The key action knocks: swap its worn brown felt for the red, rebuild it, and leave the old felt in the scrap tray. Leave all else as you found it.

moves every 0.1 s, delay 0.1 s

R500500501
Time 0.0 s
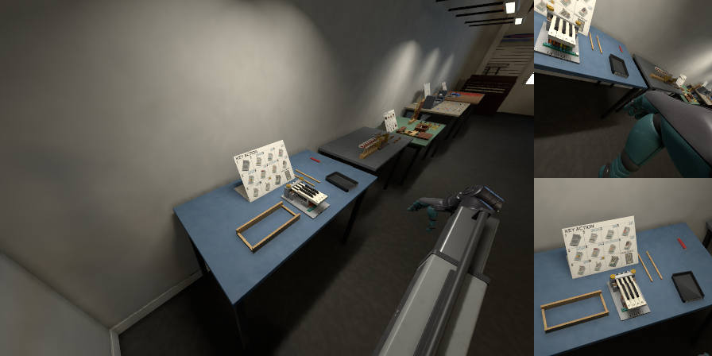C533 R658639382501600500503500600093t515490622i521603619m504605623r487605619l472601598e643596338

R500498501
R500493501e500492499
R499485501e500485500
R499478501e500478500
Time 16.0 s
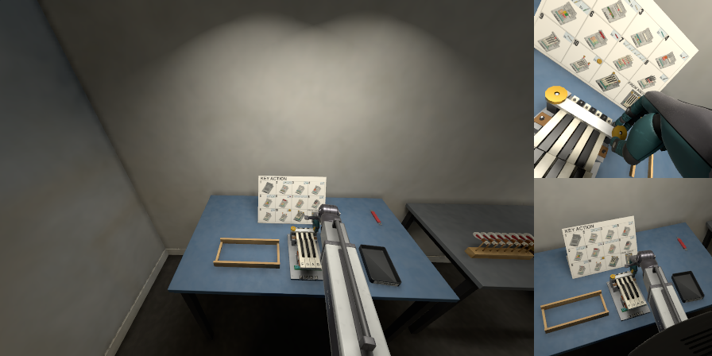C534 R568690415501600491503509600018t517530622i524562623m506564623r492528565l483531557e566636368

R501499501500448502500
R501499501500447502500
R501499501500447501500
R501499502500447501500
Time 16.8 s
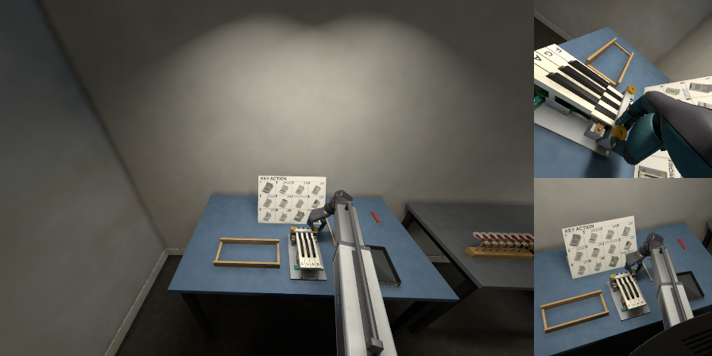C534 R568690415509600501401509507018t517530622i523563623m506564623r492528565l483531557e585636393

R501499502499449501500
R500499502499458500500t497520492
R500499502499469500500
R499500501499483500500
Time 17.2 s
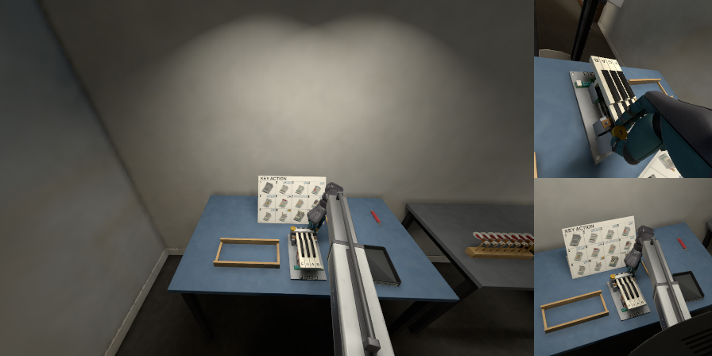C534 R568690415506600506420508441018t517531622i523563623m506565623r492528565l483531557e580636407

hold
R499499502
hold
hold
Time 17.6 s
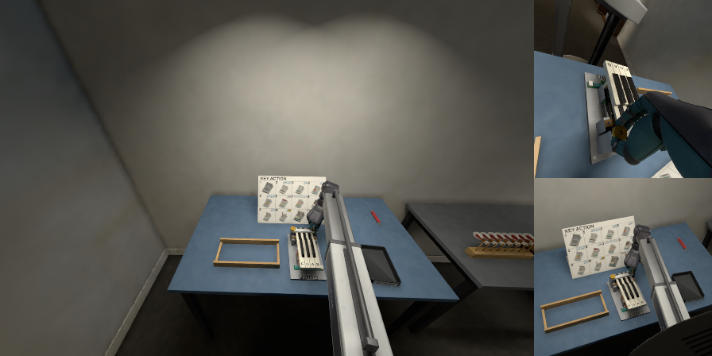C534 R568690415505600506430508429018t516531622i523563623m506565623r492528565l483531557e578637410

Rt497515494i499492498m500492496
Rt499505498i500497499m500497499r500500499
Rt500499500i500501500m500501500r500500499
Rr499500500
Ri499501500m500501500r499500500
Rt499500500m500501500r500500499
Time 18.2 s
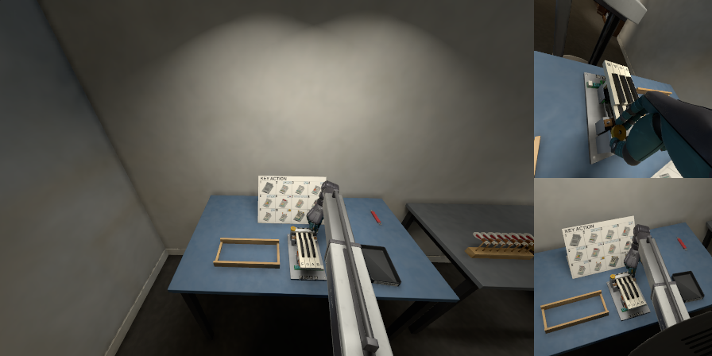C534 R568689415505600506430508429022t517528622i524565623m506566623r492528565l483531557e578636410

R500500500t499498500i500503500m500503500r500500499
Rt499494500i500506500m500506500r500500503l500500504
Rt498494500i500507500m500505500r500501506l500500505
Ri500504500l500501507
Rt499499500l500501506
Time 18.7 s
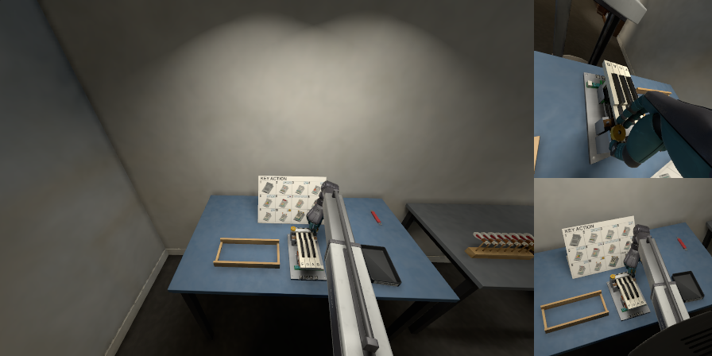C534 R568689415505600506430508429033t516524622i524571623m506572623r492529568l483531559e578636410

Rr500501503
R501500501500501500500t500501500r500501503
R501499501500510500500r500501503l500500505
R500499500500522500500r500501503l500500505
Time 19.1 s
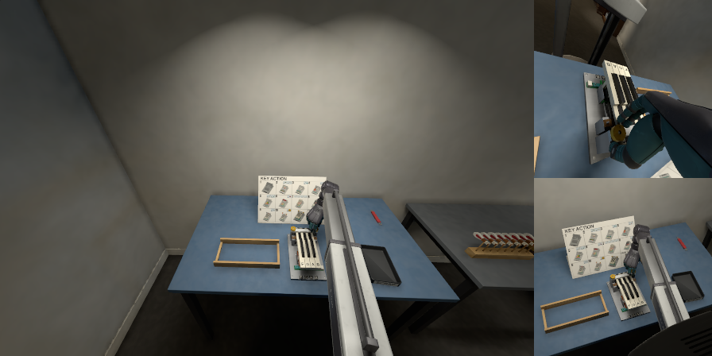C534 R568689415506600506429508430035t515522622i524572623m506572623r492530573l482532565e578636410

R500499500500536500500r500501503
R500499501500547500500
R500499501500552500500l500501502
R500499501501553500500
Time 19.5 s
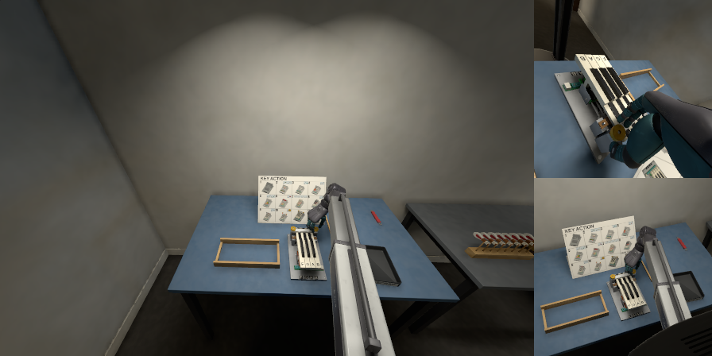C535 R568689415508600502405509470034t515523622i524572623m506572623r492531577l482532569e584636402

R500500501501553500500
R500500501501553500500
R500500501501553500500
R501500501501553500500
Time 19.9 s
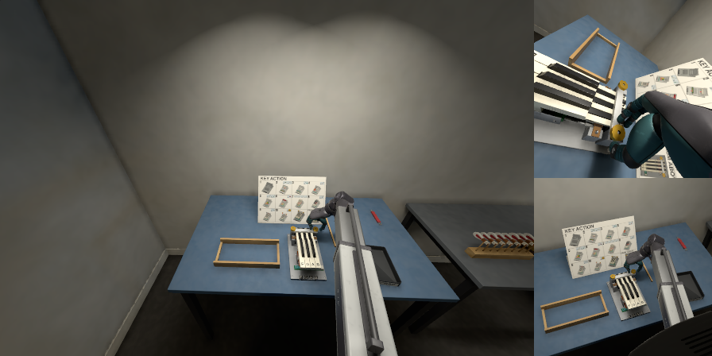C534 R568689416508600496411509545034t515523622i524572623m506572623r492531578l482532570e584636385

R501500501501553500500
R501500501501553499500
R501500501501552499500
R500499501501553499500
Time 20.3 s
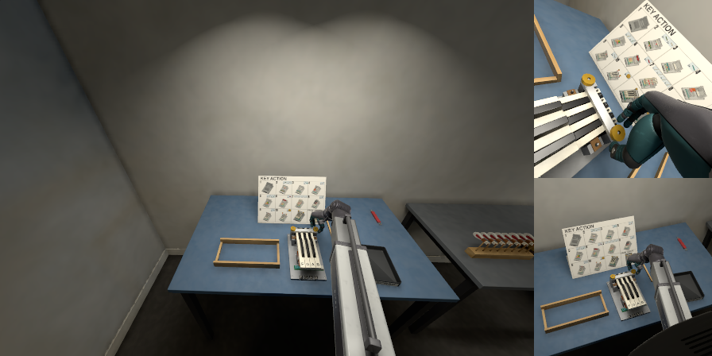C534 R568689416503600492467509594034t515523622i524572623m506572623r492531578l482532570e574636371

R500499500500553499500
R501500500500552498500
R501500501500553498500
R501500501500554498500
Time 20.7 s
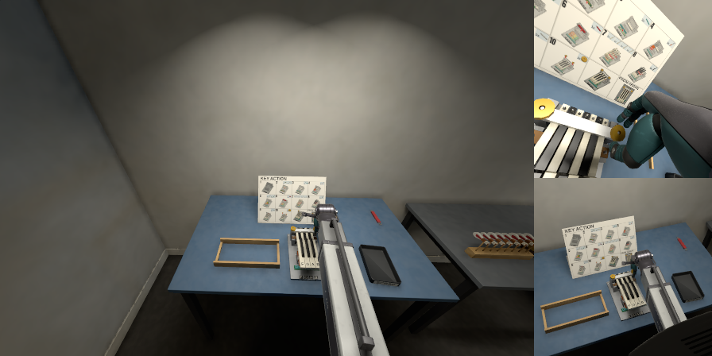C534 R568689415496600492541509591034t515523622i524572623m506572623r492531578l482532570e560635368

R501500501500553498500
R501500500500553498500
R501500500499553499500
R500499500499553499500
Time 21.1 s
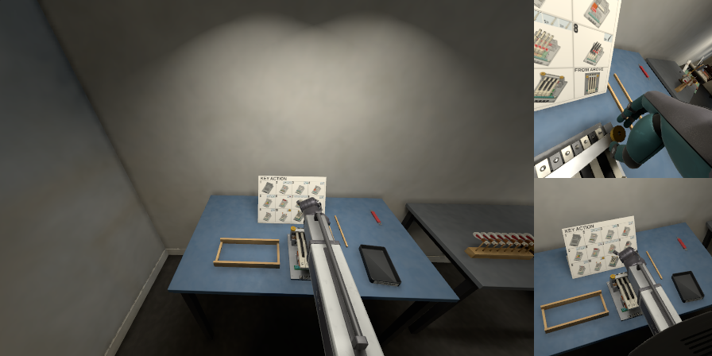C534 R569689415492600498593508536034t515523622i524572623m506572623r492531578l482532570e548636378

R500499500499553499500
R500500500499552499500
R500500500499553500500
R500500500498552500500
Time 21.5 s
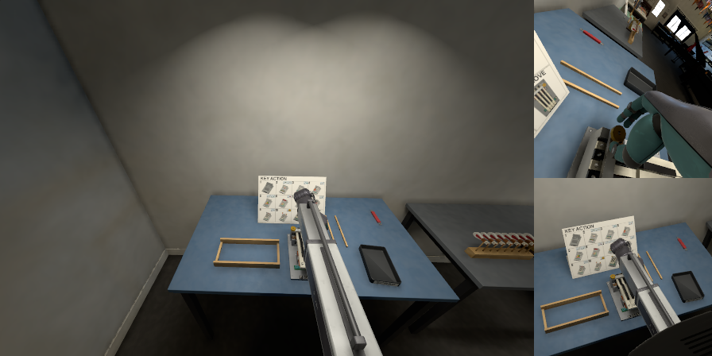C534 R569689415493600504592508462034t515523622i524572623m506572623r492531578l482532570e546636395

R500500500498542500500
R500501501499531500500
R500501500499517501500
R501500500499506501500
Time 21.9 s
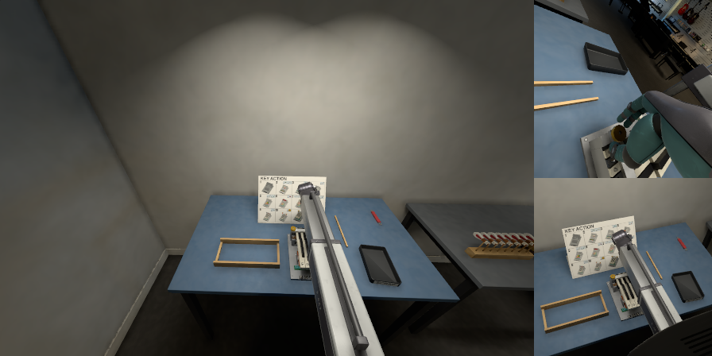C535 R568689415497600508553508416034t515523622i524572623m506572623r492531578l482532570e552636408

R501500500
hold
Rt500502500i500499500m500497500
Rt500505500i500496500m500494500
Ri500496500
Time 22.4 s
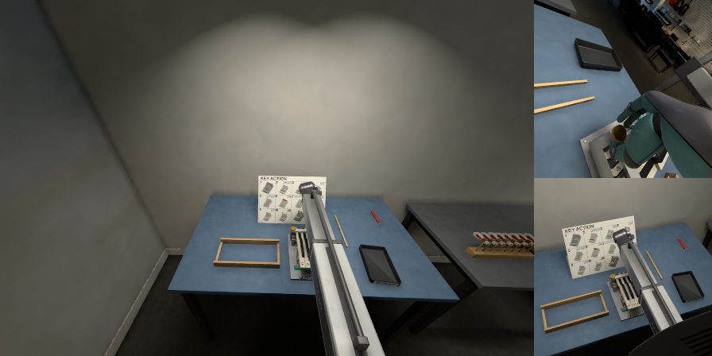C534 R568689415496600507549508413034t515523622i524572623m506572623r492531578l482532570e553636409

Rt500505500i500495500m500494500
Rt500504500i500495500m500494500
Rt500499500i500495500m500497500
Rt500499500i500495500m500500499
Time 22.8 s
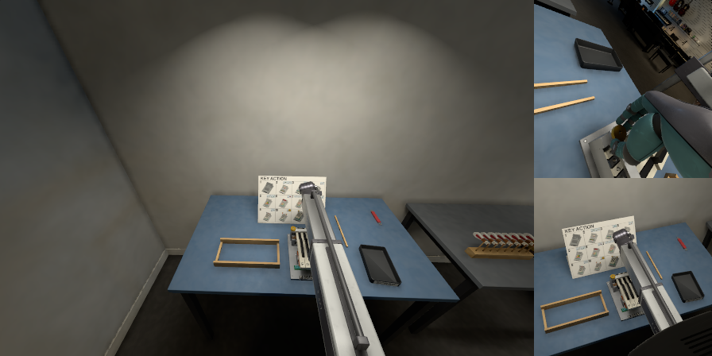C534 R568689415496600507549508413023t515528622i524566623m506566624r492531578l482532570e553636409

Rt500506498i500498499m500495498
Rt501515496i499494499m500491497r500499497l501500498
Rt502518494i499492498m500489496r500499496l502499496
R501500501500498500500r500499496
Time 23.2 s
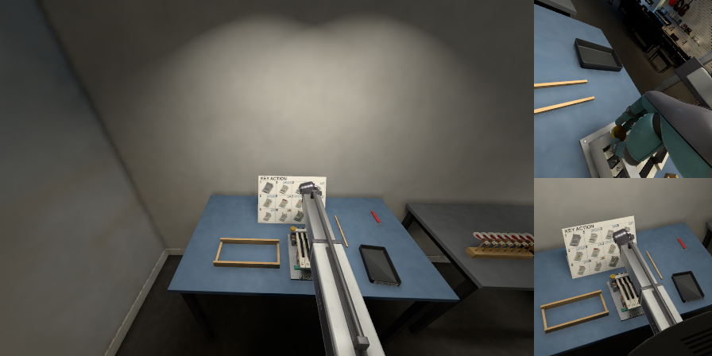C534 R568689415496600507549508413020t515529622i524564623m506564623r492531577l482532569e553636409

R501500501500489500500i498492498m500489496r500499496l502499496
R501500501500478500500t501516495i498492498r500499496l501499496
R501500501500464500500t501518494i498491498m500488496r500499496l501499496
R501500501500454500500t501516495i499492498m500490496r500499496l501499496
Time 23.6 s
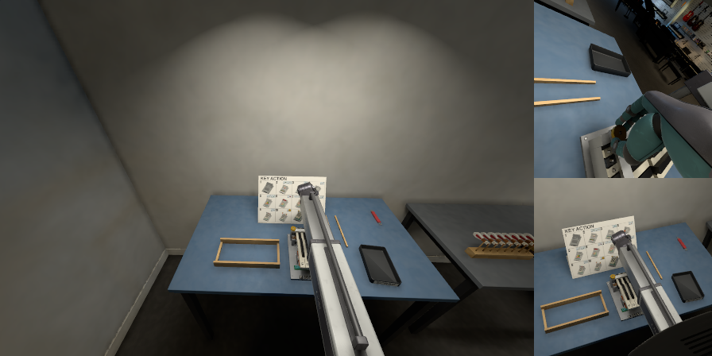C534 R568689415495600506567508426020t515529622i524564623m506564623r492530572l483531564e551636407

R501500502501448500500t501518494i499491498m500488496r500499496l501500496
R501500502501447500500t502521492i498490497m499488495r500499496
R501500502501448500500t502523491i498490497m499486494r500499496
R500500501500448500500r500499496l500501498
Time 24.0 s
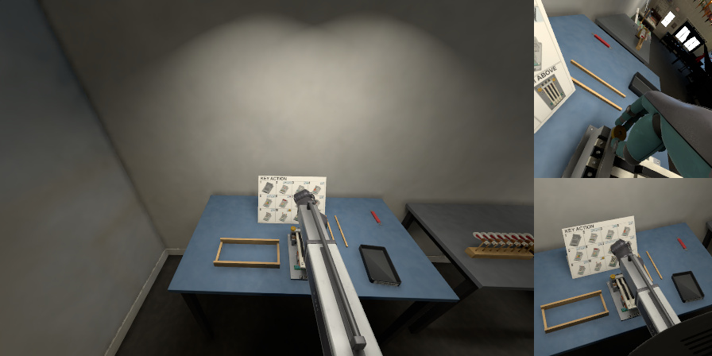C534 R569689416492600500599508491019t515529622i524563623m506563623r492529568l484530559e545636392

R500500501500447500500
R500500501501447501500m500487495r499500497
R500500501501448501500
R500500501501447501500
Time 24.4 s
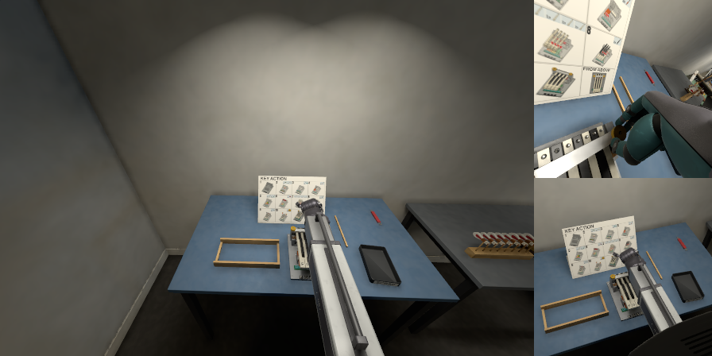C534 R568689416494600494578508562019t516529622i524563623m505563623r492528565l483531557e550636375

R500500501501447501500
R500500501501448501500
R500500501500448501500
R500500501500447502500
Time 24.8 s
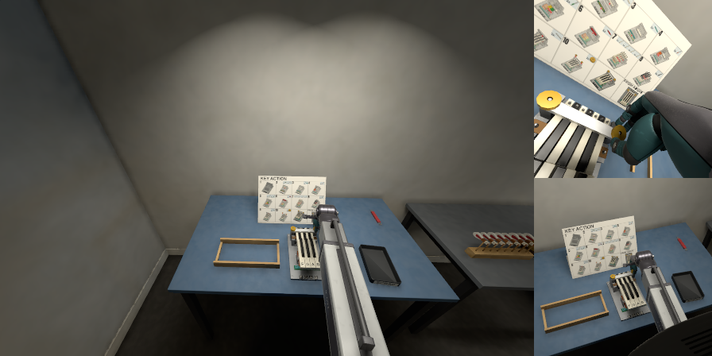C534 R568689416501600492513508599018t516529622i524563623m505563623r492528565l483531557e562636367

R500500500500447502500
R500500500500447502500
R500500501499447502500t499523491r500501498
R500500500499447502500
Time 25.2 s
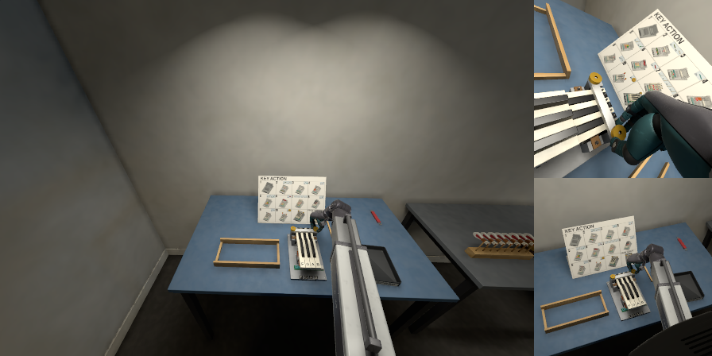C534 R568689415507600495440508580018t517529622i524563623m505562623r492528565l483531557e577636373

R500500500499447502500
R500500500499447501500
R500500500498447501500
R500500500498447501500
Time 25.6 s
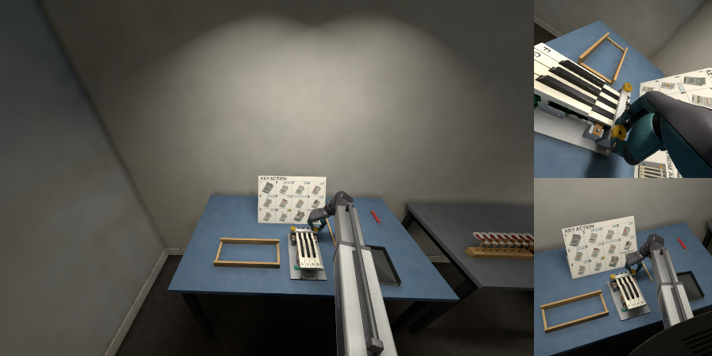C534 R568689415509600501402509516018t516530622i524563623m505563623r492529564l483531557e585636388

R501500500498447501500
R501500500498449500500t498522491
R501500501498457500500
R501500501498469500500
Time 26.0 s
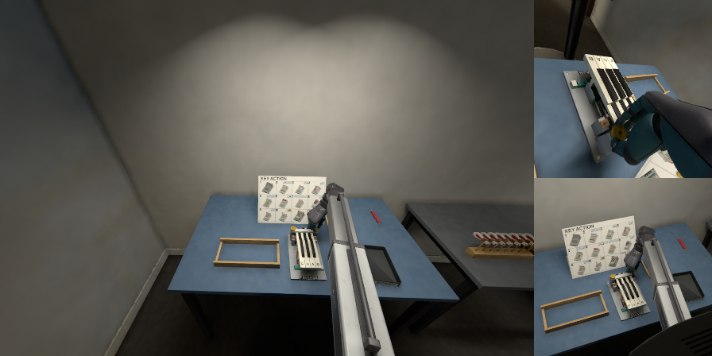C534 R568689415507600506417509445018t516530622i524563623m505563623r492529564l483531557e582636405

R500500501499483500500
R500500501
hold
hold
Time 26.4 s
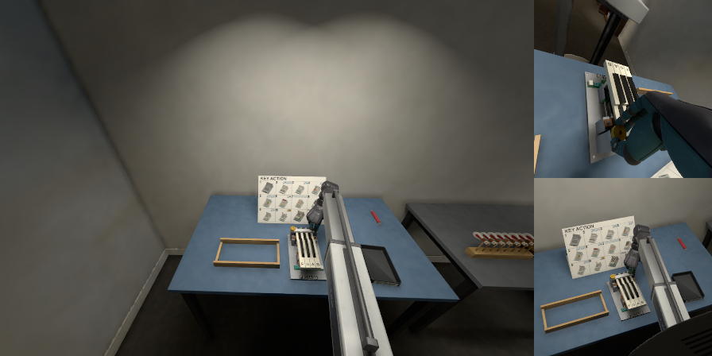C534 R568689415505600507431509429018t516530622i524564623m505563623r492529564l483531557e577636410

Rt499511497i499494499m501493498r500500499
Rt499500500i500499500m500501500r500500499l501500500
Rt500499500i500501500r499500500l499500500
Rr499500500l499500500
Rt500500499i500501500m500500499r500500499l500500501
Rt500499500m500501500r501500500l501500500
Rt499495500i500505500m500505500r500500501l501500501
Rt499494500i499508500m500509500r500501506l500501504
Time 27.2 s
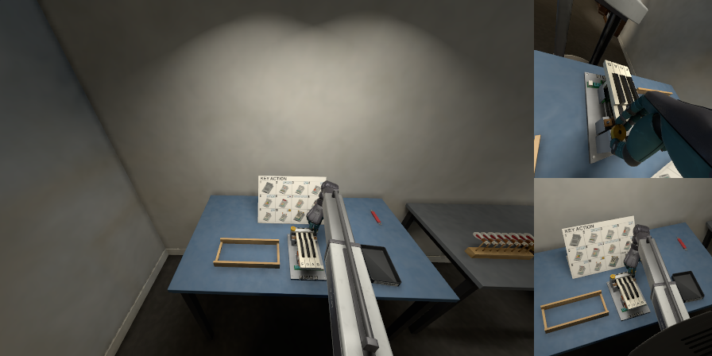C534 R568689415506600506430509429023t516528622i524566623m505565623r492529564l482531557e577636410

Rt499496500m501507499l500500506
Ri499503500m501503499l500500510
Ri500499500r499502508l500501507
hold
